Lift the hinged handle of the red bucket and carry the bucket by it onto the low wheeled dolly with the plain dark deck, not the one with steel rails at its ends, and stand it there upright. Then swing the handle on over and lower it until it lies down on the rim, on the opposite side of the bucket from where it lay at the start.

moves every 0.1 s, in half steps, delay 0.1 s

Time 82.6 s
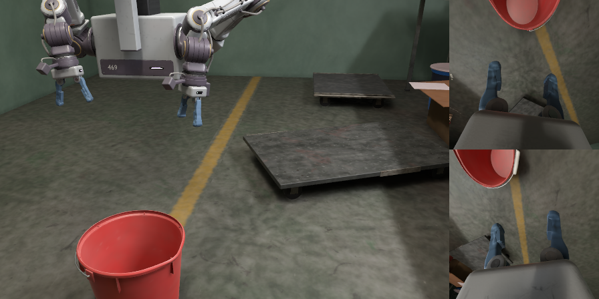C524 R392576508511599488401512502072e370484563 L474585491485599494443497582072e518506533

hold
B499495500
B495483499
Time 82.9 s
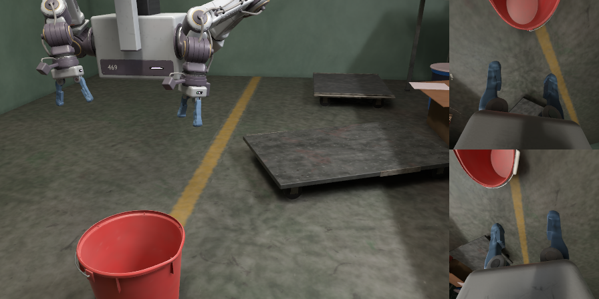C524 R392576508511599488401512502072e370484563 L474585491485599493443497582072e518506534

B491468497
B487455495
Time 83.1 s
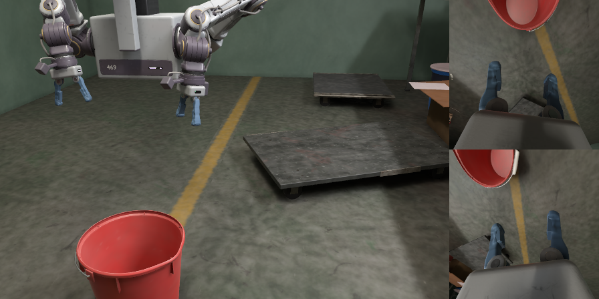C524 R387576510512599488401512502072e364484566 L469584493485599493443497582072e513506536

B485448495
B485447496
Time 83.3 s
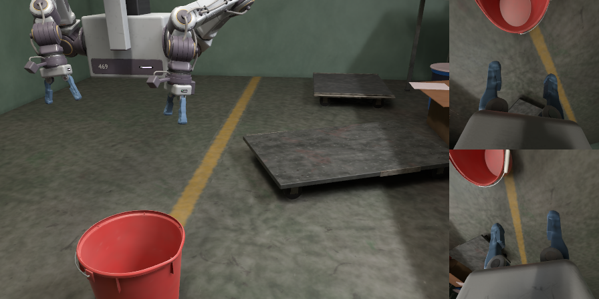C524 R375576516511599488401511503072e354484571 L457585498485599494444497583072e502506540

B487454496
B490466497
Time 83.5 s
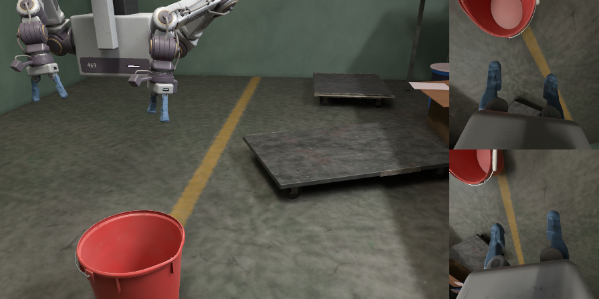C524 R362576523511599488401511504072e345484576 L444585504485599494444496583072e492506545

B495483498
hold
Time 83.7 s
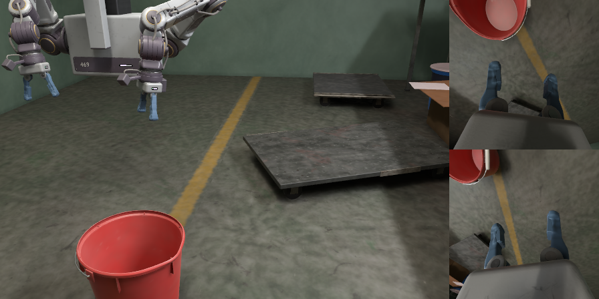C524 R359576524511599488401511504072e340484579 L441585506485599494444496583072e488506547

hold
hold
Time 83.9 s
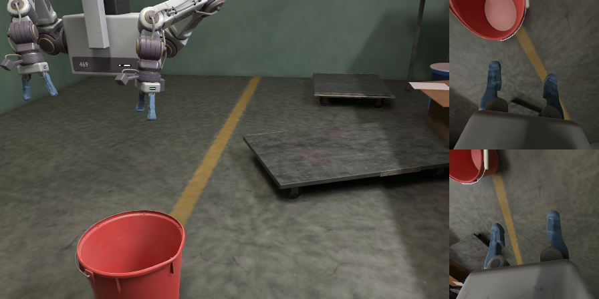C524 R362576523511599487401512504072e340484579 L443585504485599494444497583072e488506546

hold
hold
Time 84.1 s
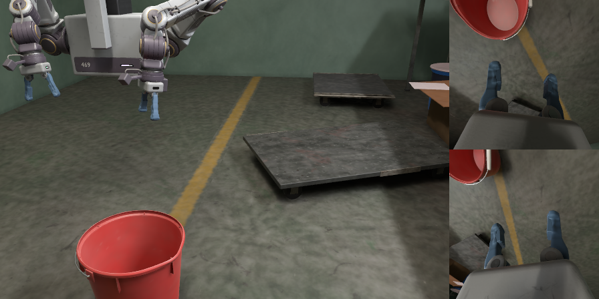C524 R362576523511599488401512504072e341484579 L443585504485599494444497583072e488506546

hold
hold
